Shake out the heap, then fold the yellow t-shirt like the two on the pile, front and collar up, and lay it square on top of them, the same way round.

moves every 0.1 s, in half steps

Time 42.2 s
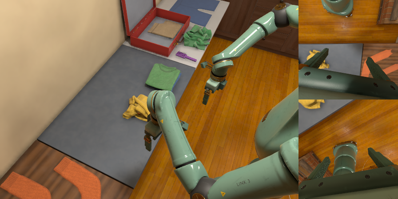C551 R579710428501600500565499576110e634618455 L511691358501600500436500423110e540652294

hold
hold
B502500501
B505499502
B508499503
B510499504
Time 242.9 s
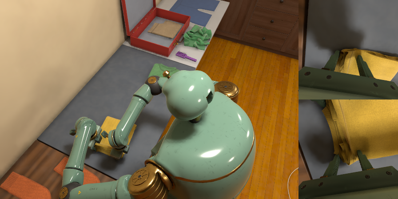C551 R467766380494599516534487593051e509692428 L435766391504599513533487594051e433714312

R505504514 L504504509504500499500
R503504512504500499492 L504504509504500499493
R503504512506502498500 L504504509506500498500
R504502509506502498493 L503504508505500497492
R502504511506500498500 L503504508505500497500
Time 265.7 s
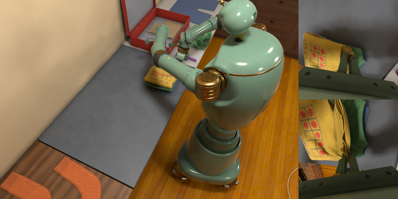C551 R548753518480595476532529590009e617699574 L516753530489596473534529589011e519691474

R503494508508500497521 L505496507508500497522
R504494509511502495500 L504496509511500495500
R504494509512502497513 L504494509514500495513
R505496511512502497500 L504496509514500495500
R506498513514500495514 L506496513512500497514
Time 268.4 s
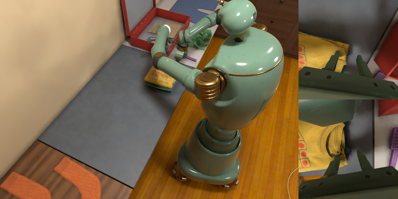C551 R549753532486599501536504593049e614692575 L523753543499600495536505593049e518694472

R509500528501500502495 L511498524500500500495
R511500526 L511498524503500501500
R510500525502500499496 L513500523503500501496
R510500522 L512500521
R509498520 L510498518
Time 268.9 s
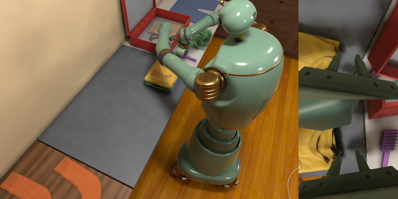C551 R552753539486599502535503593040e619692577 L526753549499600496536504593040e526693478

R510494518 L507492517
R509488513 L506486515
R510480510 L505480514
R508472509 L501474512
R510468508 L500468510
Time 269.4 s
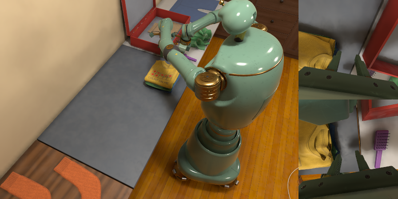C551 R554748543486599502536503593040e623689578 L527748553499600497536504593040e532689482

R512466504 L496466508
R514462500 L493462507
R516458499 L490456507
R517456496 L492454506
R517454493 L492456503e510458508
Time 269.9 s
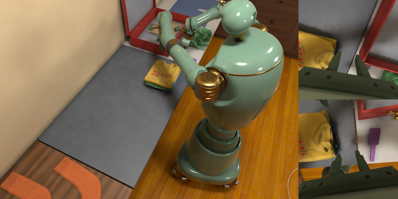C551 R558738542486599502536504593040e626682580 L525738555499600497536503593040e536683485

R513468494 L494468502e506464505
Le501482502
R502498499
L497498499
hold
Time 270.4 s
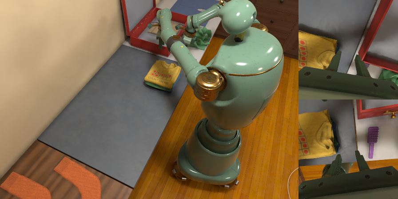C551 R559735542486599502536504593040e627679580 L524735555499600497536503593040e537678485

hold
R488508482502500499495 L498508482500500500495
R476518465502500499490 L494518460502500499490
R468522454 L489522445
R471522454503500501494 L490522444502500499494
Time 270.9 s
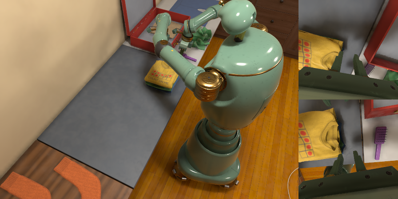C551 R554738535487599503536502593024e620681578 L522738547499600498536502593024e521679477

R476524458 L495524447
R477524463501500502495 L496526452501500497495
R480524468500500500500 L494526460
R482524471502500499495 L495524465502500499495
R487522477 L496524473502500499500
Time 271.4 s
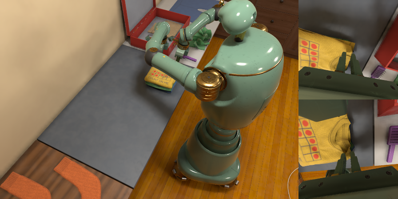C551 R548745526487599504536500593014e608684574 L521745537499600500536500593014e509682467

R491522484 L499526481
R496526491e492526491 L499528488
R497528495e497528492 L498528494
R498526497 L499528496
R501520497 L501522497
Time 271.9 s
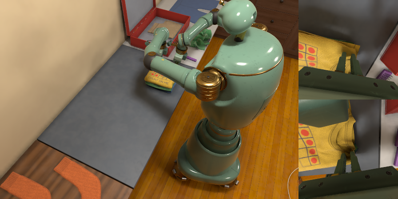C551 R547752524487599505536500593014e606690571 L521752534500600500536500593014e507687464

R503514498 L499514498
R503506501 L498506501
R504502499 L497500502
R508500497 L493500505
R508500497 L489500505
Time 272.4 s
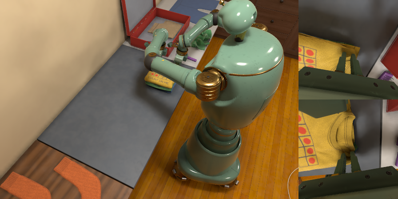C551 R548753524487599505536500593014e607691571 L519754535500600500536500593014e508688464

R509500499 L489500505
R509500499 L491500504
R508500497 L492500503
R505496497502500499500 L495494503
R503488498 L497488502
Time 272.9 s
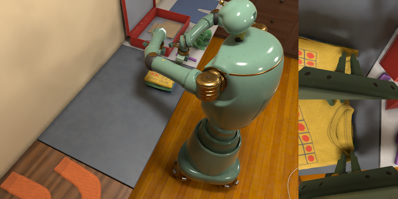C551 R550753524487599505536500593014e607691572 L517753536500600500536500593014e508688465

R503480498 L498478501
R503472501500500500512 L497470499500500500512
R504466499 L497466499
R508464497500500500513 L494466499500500500515
R512462497 L491460497
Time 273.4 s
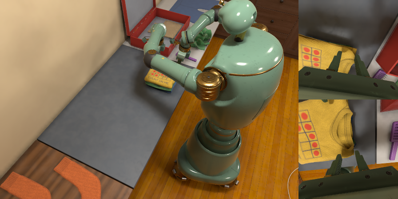C551 R551745523487599505536500593038e607685573 L516745536500600500536500593037e507684465

R516460499500500500512 L488458493500500500513
R521456498 L484454491
R523452499 L482452491
R521462498 L485462493
L494482495
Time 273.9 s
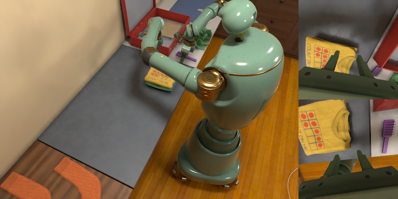C551 R556734523487599505536500593050e610676575 L512735534500600500536500593050e505678463

hold
hold
R503498501500500500506 L499498496500500500505
R514490510 L495490472503500501500
R525482519501500502506 L489484445504500499506
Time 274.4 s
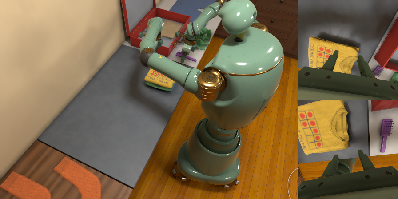C551 R558733525487599505536500593062e612675575 L511733531500600501536499593062e502677460

R531478525e544492518 L486480430504500499500
R533478526500500500506e543494517 L485482428503500501506e459482429
R533478526 L486482430503500501500
R533478526500500500506 L486480430503500501506
R533478523503500501500 L485480428503500501500
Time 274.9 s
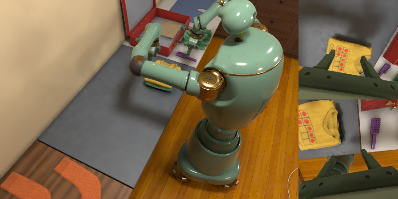C551 R566728532486599505536500593074e624673580 L507729512499600505536495593074e491674441

R534478525503500501506 L485480428502500499506
R533478526 L486480430503500498500
R533480526500500500506 L486480430504500499506
R533478526 L486480427
R533478526500500500506 L485482428503500501506
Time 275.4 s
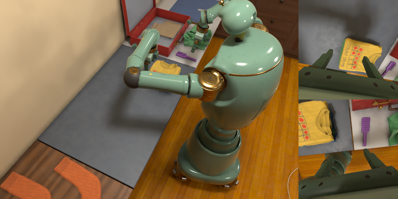C551 R575722538485599506535500594092e637670582 L503724494499600509536492593092e486672421

R534478528 L485480428
R533480526502500499506 L485480428503500501506
R531478525 L486480430503500501500
R533478526501502502506 L485482428503500501506
R533478526 L485482428502500499500
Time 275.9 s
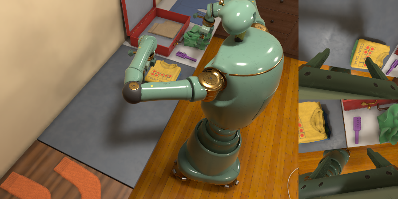C551 R583716546484598506536500593104e651668581 L499719475498599513536489592104e487671399

R533480526500500500506 L486480430502500499506
R533480526 L486480430504500499500
R531480525 L485482433
R520486515 L491488455
L497496485500500500500
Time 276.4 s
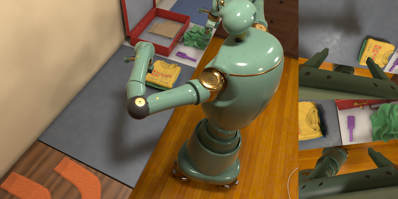C551 R590712551484598506536500593110e663668579 L496715460499599516536486592110e492671381

hold
hold
hold
hold
hold
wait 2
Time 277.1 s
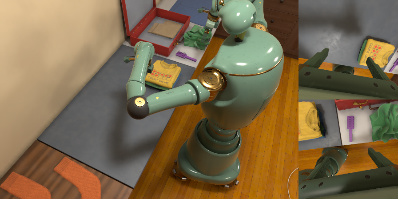C551 R590712551484599506536500593110e663668579 L496715461499599516536486592110e492671381

R502498499501500502500
hold
hold
hold
hold
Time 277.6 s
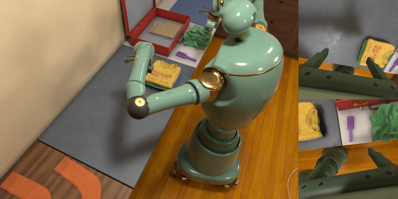C551 R590712551483598506536500593110e663668579 L496715461499599516536486592110e492671381

hold
hold
hold
hold
hold
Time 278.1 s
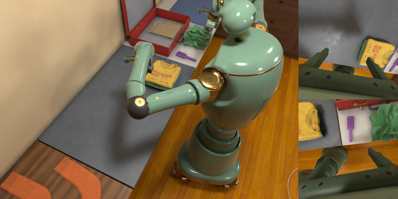C551 R590712551483598506536500593110e663668579 L496715461499599516536486592110e492671381

done
